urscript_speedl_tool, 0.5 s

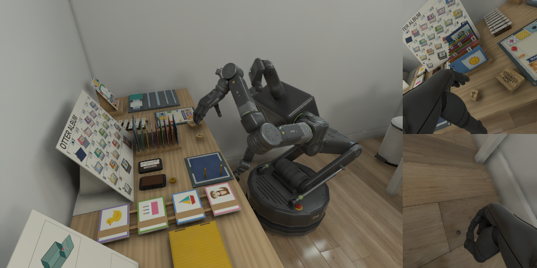R 193 1346 1363, 15 98 -10, -82 18 55, 0, tips 18 43 106, 19 55 108, 6 44 68, -10 41 61, -21 40 55. L 4 522 950, -3 100 4, 93 1 35, 96, tips 15 12 123, 21 -106 124, 4 -106 125, -13 -107 122, -28 -104 102. Base. Camera 1419, -3 54 84, 100 5 0

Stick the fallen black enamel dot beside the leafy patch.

speedl(in_tool([-0.004, 0.034, 0.110, -0.05, 0.01, 0.00]), a=5) # right
rq_move(244) # right
set_thumb([0.000, -0.022, 0.001]) # right
set_index([-0.002, 0.015, 0.001]) # right
set_middle([0.000, 0.001, 0.011]) # right
set_ring([0.000, -0.001, 0.007]) # right
set_little([-0.001, 0.000, 0.007]) # right
speedl(in_tool([0.000, 0.000, 0.000, 0.00, 0.00, 0.00]), a=5) # left
rq_move(0) # left
set_thumb([0.000, 0.000, 0.000]) # left
set_index([0.000, 0.000, 0.000]) # left
set_middle([0.000, 0.000, 0.000]) # left
set_ring([0.000, 0.000, 0.000]) # left
set_little([0.000, 0.000, 0.000]) # left
set_base([0.000, 0.000, 0.000])
